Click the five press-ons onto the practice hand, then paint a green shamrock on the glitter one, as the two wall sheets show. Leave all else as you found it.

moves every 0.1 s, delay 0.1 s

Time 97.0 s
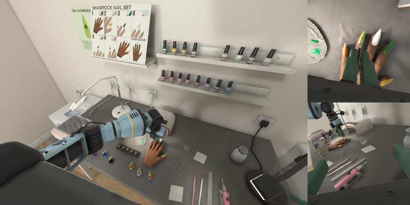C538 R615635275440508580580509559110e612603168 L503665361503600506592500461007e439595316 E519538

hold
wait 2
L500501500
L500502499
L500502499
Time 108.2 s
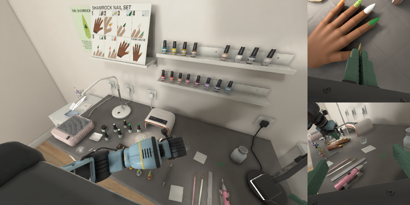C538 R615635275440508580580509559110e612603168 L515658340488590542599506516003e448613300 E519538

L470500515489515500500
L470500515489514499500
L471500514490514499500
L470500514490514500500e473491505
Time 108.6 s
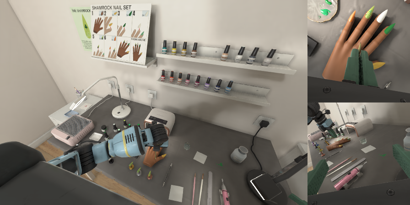C538 R615635275440508580580509559110e612603168 L502658346496596529600506493003e433609304 E519538

L469503515490514500500
L469508515489514500500
L468513516491513499500
L469518515492511499500
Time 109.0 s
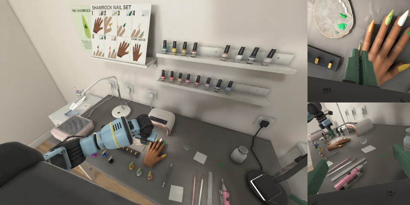C538 R614635274440508580580509559110e612603168 L489660352501599514596503471003e422605306 E519538

L476516511494508500500
L486510507497505500500
L493505503
hold
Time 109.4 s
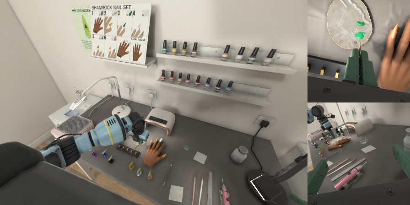C538 R614635274440508580580509559110e612603168 L480666357503600507592500461003e417603307 E519538

hold
L500500500
L500501501
L502504503
L503507505
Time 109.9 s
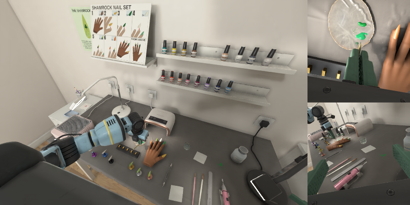C538 R614635274440508580580509559110e612603168 L479666357503600507592500461003e417603307 E519538

L502507505
L501506503
L501504501
L500503499
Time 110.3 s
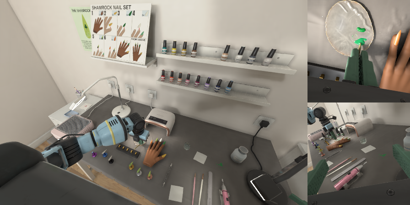C538 R614635274440508580580509559110e612603168 L480669358503600507592500461003e419603307 E519538

hold
hold
hold
L501494500
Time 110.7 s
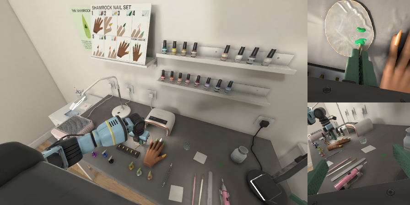C538 R614635274440508580580509559110e612603168 L480670358503600507592500461003e419603307 E519538

L505488500
L515482502
L527483503
L537489505
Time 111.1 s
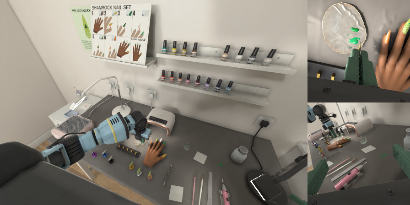C538 R615635274440508580580509559110e612603168 L485664359503600507592500461003e421602308 E519538

L541497505
L534501504
L524503503
L516505502500500500500
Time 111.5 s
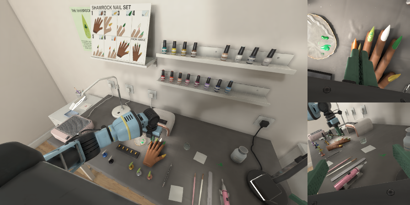C538 R614635274440508580580509559110e612603168 L499663361503600506592500461003e435601312 E519538

L511506501
L506504501
hold
hold
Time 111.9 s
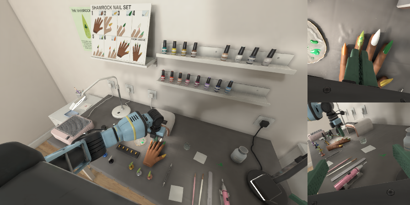C538 R614635274440508580580509559110e612603168 L504665361502600506592500461003e441601312 E519538

hold
L501502502
L502504504
hold
hold
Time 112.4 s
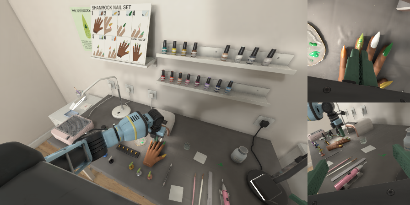C538 R614635274440508580580509559110e612603168 L504666362503600506592500461003e442601312 E519538

hold
hold
L500501500
L500502500
L500502500
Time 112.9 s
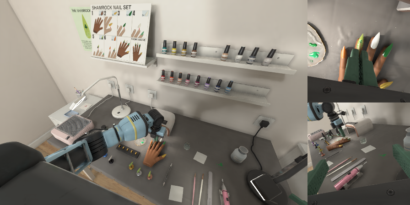C538 R614635274440508580580509559110e612603168 L504666362503600506592500461003e442601312 E519538

hold
L500501500
hold
L499501499
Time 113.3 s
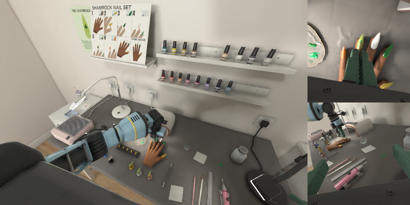C538 R614635274440508580580509559110e612603168 L504666362503600506592500461003e442601312 E519538

hold
L499501499
hold
L499501498
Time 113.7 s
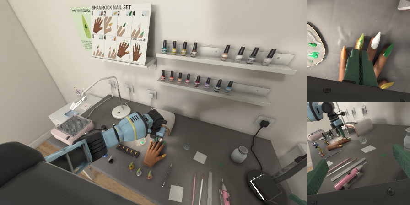C538 R614635274440508580580509559110e612603168 L504667362503600506592500461003e442601312 E519538

hold
hold
L500500499
L500501498
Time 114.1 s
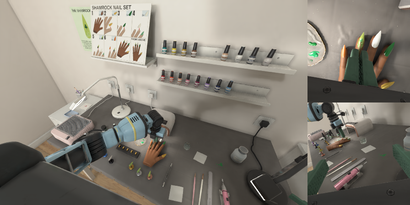C538 R614635274440508580580509559110e612603168 L504667361503600506592500461003e441601312 E519538

L499501498
hold
L499500499
hold
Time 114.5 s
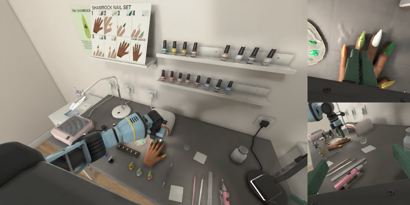C538 R614635274440508580580509559110e612603168 L503667361503600506592500461003e441602311 E519538

L500499500
L501497501
L501496501
L500496500
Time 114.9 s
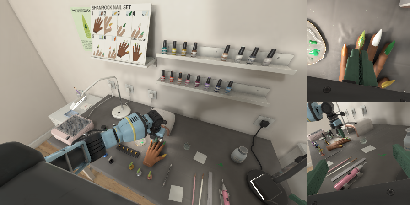C538 R614635274440508580580509559110e612603168 L503666361503600506592500461003e441602312 E519538

L500496499
hold
hold
hold
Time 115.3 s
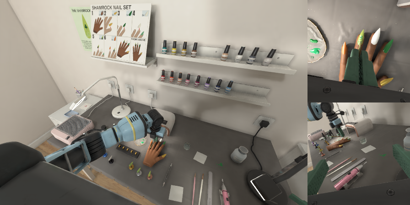C538 R614635274440508580580509559110e612603168 L504665361503600506592500461003e440601312 E519538

L504493496501498500500
L509486490503496500500
L517487482505492500500
L522494477507488500500
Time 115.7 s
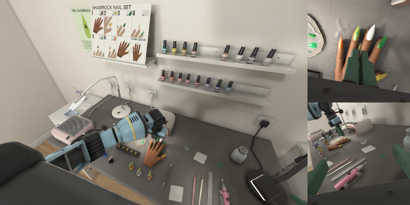C538 R615635274440508580580509559110e612603168 L506661358502600510594501465003e440602312 E519538

L523499478509486501500
L520501482510484501500
L517503483510484500500
L517503483510484500500
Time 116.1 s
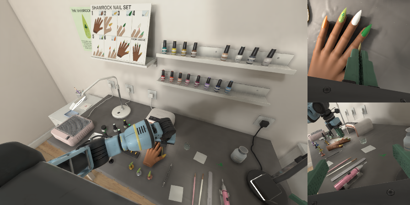C538 R614635274440508580580509559110e612603168 L515660349498597523599505487003e444606308 E519538

L517503483510484500500
L517503483510484500500
L517503483510483501500
L516504483510483501500
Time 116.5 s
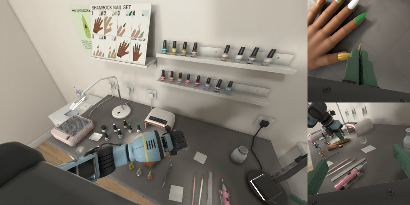C538 R614635274440508580580509559110e612603168 L523662342491593536599505512003e452610303 E519538

L516504483511484500500
L515506484510485500500
L514513484509486501500
L514520484508488501500
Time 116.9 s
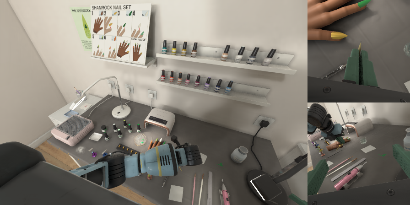C538 R614635274440508580580509559110e612603168 L529664335480587546593502536003e463613296 E519538

L510520489505492500500
L506515494503496499500
L502511498
L500508499500500500500
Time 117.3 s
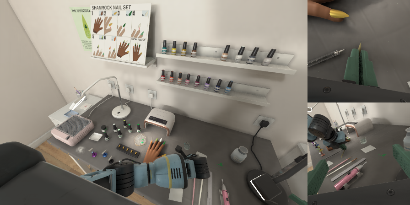C538 R614635274440508580580509559110e612603168 L533672330475583550589500546003e472614290 E519538

L500505500
hold
hold
hold
L500500500500500500514
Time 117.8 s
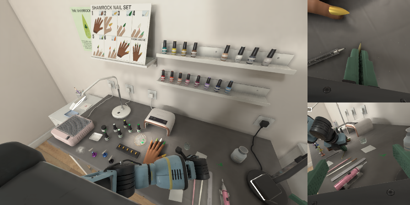C538 R615635274440508580580509559110e612603168 L533673330475583550589500546003e472614289 E519538

L500500500500500500510
hold
hold
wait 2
L500495500
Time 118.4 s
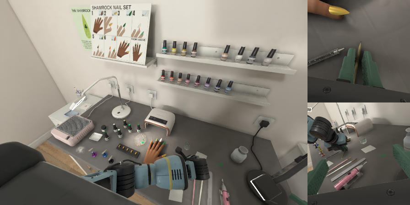C538 R614635274440508580580509559110e612603168 L533673330475583550589500546013e472614289 E519538

L499487499
L496479497499502500540
L493476494499506500540
L489474491498510500540
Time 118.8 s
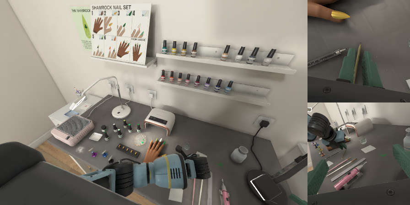C538 R614635274440508580580509559110e612603168 L532668330475583549589500545018e470614290 E519538

L484472487497514500540
L481470484497516500540
L480470483497517501540
L482472485497516501534
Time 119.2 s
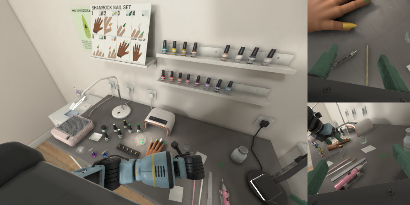C538 R614635274440508580580509559110e612603168 L526656324486585550596500527076e457615295 E519538

L485476487498513501500
L488482490498510500500e484499503
L493489494498506500500
L497494497499503500500
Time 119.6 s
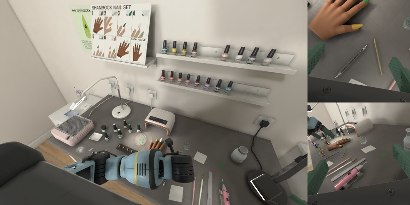C538 R615635274440508580580509559110e612603168 L520645319496587550600501507110e447615298 E519538

L499498499
hold
hold
hold
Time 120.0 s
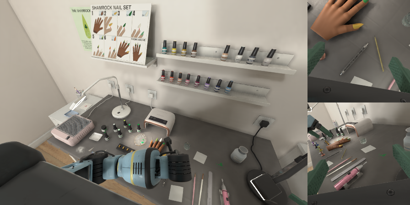C538 R615635275440508580580509559110e612603168 L519644318497587549600501504110e446615298 E519538

hold
hold
hold
hold
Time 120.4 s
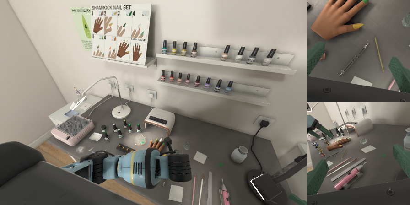C538 R615635275440508580580509559110e612603168 L519644318497587549600501504110e446615298 E519538

hold
hold
hold
hold
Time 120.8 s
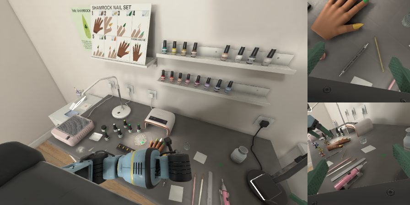C538 R615635275440508580580509559110e612603168 L519644318497587549600501504110e446615298 E519538

done
